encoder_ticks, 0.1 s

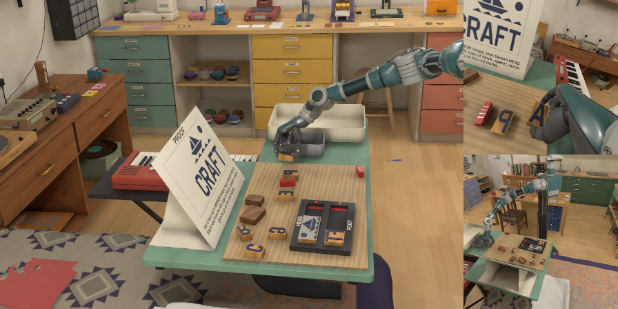R joints -50 61 37 54 120 -33 -21, 232 -752 924, 28 23 -93, 62 -79 0, 29, tips 15 16 124, 15 76 125, 6 44 63, -10 42 56, -22 42 51. Torso joints 851. Base. Camera 1283 646 1762, -46 -78 -43, -84 53 -6
1479,2737,2466,2666,3416,1674,1808,29,15,16,124,15,76,125,6,44,63,-10,42,56,-22,42,51,851,0,0,2048

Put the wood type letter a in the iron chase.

1345,2711,2538,2853,3297,1745,1990,14,16,37,120,17,56,121,6,45,63,-10,42,56,-21,41,51,850,0,0,2048
